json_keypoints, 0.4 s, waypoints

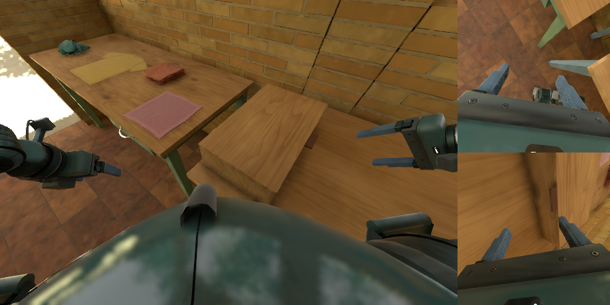R 305 -420 181, 54 35 -77, 54 56 63, 88. L 357 312 131, 34 0 -94, 1 -100 0, 88. Base. Head -8 52. Camera 104 -10 492, 61 -9 -79, -14 -99 0
{"right": {"points": [240.6, -461.8, 272.9, 276.1, -450.5, 146.6, 334.1, -389.7, 214.7]}, "left": {"points": [316.3, 311.3, 243.7, 357.6, 258.0, 130.9, 357.1, 365.6, 131.1]}, "base": [0.0, 0.0, 0.000], "head": [-0.140, 0.908]}

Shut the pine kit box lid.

{"right": {"points": [229.9, -461.5, 303.0, 261.3, -459.2, 175.2, 323.0, -395.6, 237.3]}, "left": {"points": [316.4, 311.2, 242.7, 357.7, 257.9, 129.8, 357.1, 365.5, 130.1]}}
